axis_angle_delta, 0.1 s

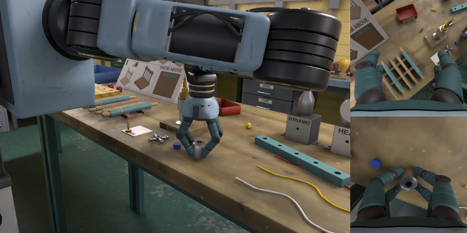R 338 -200 881, 0 0 -100, 50 -86 0, 18, tips 19 -17 130, 19 17 130, -19 16 130, -19 -16 130. L 415 209 1115, 46 -36 -81, -62 -79 0, 112, tips 19 66 131, 19 -66 131, -19 -66 131, -19 66 131. Base. Camera -170 -652 1174, 65 69 -30, 73 -68 1

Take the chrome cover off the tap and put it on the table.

right position: 0.0 0.0 0.0; gripper: 0.4; thumb: 0.0 0.1 0.0; index: 0.0 0.1 0.0; middle: 0.0 0.0 0.1; ring: 0.0 0.0 0.1
left position: 0.0 0.0 0.0
base: 0.0 0.0 0.0
